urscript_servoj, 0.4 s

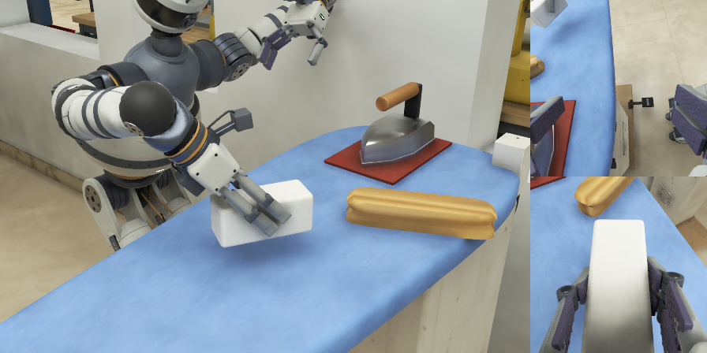R joints 132 36 94 28 123 91 -62, 614 -298 83, 32 58 -75, 87 -49 -1, 58. L joints 170 67 73 120 -35 -63 140, 326 111 154, 13 -74 -66, -98 -1 -19, 120. Torso joints 361. Camera 1119 -880 514, -59 68 -44, 76 65 -1
servoj([2.2988, 0.6218, 1.6418, 0.4830, 2.1390, 1.5865, -1.0856]) # right
rq_move(133) # right
servoj([2.9609, 1.1654, 1.2744, 2.1018, -0.6068, -1.1040, 2.4504]) # left
rq_move(0) # left
set_torso([0.361])

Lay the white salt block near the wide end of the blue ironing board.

servoj([2.3046, 0.6441, 1.6429, 0.5382, 2.1413, 1.5764, -1.0575]) # right
rq_move(154) # right
servoj([2.9612, 1.1689, 1.2741, 2.1051, -0.6073, -1.1038, 2.4508]) # left
